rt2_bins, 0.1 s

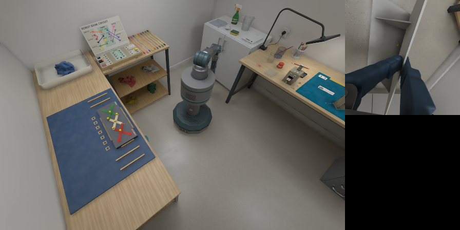R 541 72 268, 6 40 -92, 12 91 40, 2. Base. Camera -1095 -322 1778, 48 28 -83, 47 -88 -2

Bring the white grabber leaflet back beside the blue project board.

0 128 128 137 128 128 128 255 128 128 128
